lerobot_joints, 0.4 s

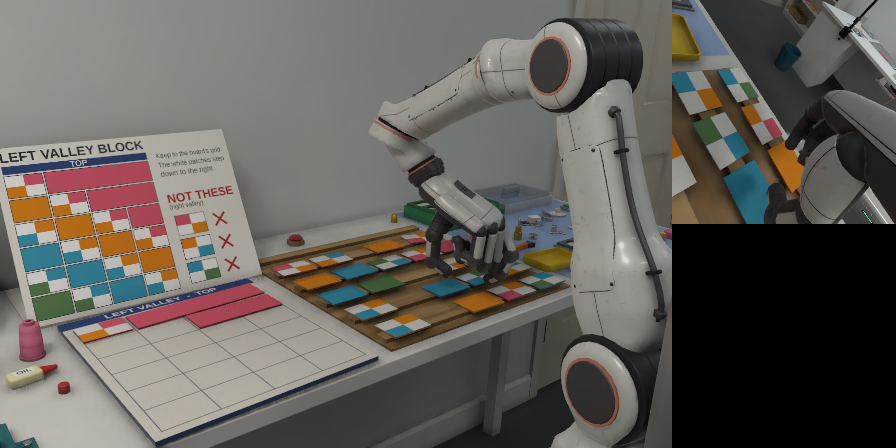R joints 13 15 99 -62 116 104, 462 -196 46, 1 0 -100, -88 -47 -1, 33, tips 22 29 161, 22 105 162, 9 62 105, -14 57 94, -30 56 84. Torso joints 316. Base. Camera -243 666 479, 75 -60 -30, -62 -78 2
{"j1.pos": 12.8, "j2.pos": 14.8, "j3.pos": 99.1, "j4.pos": -62.1, "j5.pos": 116.4, "j6.pos": 104.1, "grip.pos": 25, "thumb_x.pos": 21.5, "thumb_y.pos": 28.7, "thumb_z.pos": 160.9, "index_x.pos": 22.0, "index_y.pos": 104.5, "index_z.pos": 162.2, "middle_x.pos": 8.8, "middle_y.pos": 62.2, "middle_z.pos": 104.9, "ring_x.pos": -14.1, "ring_y.pos": 56.8, "ring_z.pos": 93.6, "little_x.pos": -30.2, "little_y.pos": 55.7, "little_z.pos": 84.1, "t1.pos": 315.8, "forward.pos": 0.0, "left.pos": 0.0, "turn_left.pos": 0.0}

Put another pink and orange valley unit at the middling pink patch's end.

{"j1.pos": 26.3, "j2.pos": 20.5, "j3.pos": 92.3, "j4.pos": -58.9, "j5.pos": 124.7, "j6.pos": 112.0, "grip.pos": 25, "thumb_x.pos": 22.3, "thumb_y.pos": 27.8, "thumb_z.pos": 160.8, "index_x.pos": 21.9, "index_y.pos": 104.5, "index_z.pos": 162.1, "middle_x.pos": 8.8, "middle_y.pos": 62.2, "middle_z.pos": 104.6, "ring_x.pos": -14.2, "ring_y.pos": 56.9, "ring_z.pos": 93.5, "little_x.pos": -30.1, "little_y.pos": 55.6, "little_z.pos": 83.6, "t1.pos": 315.8, "forward.pos": -0.1, "left.pos": 0.0, "turn_left.pos": 0.0}
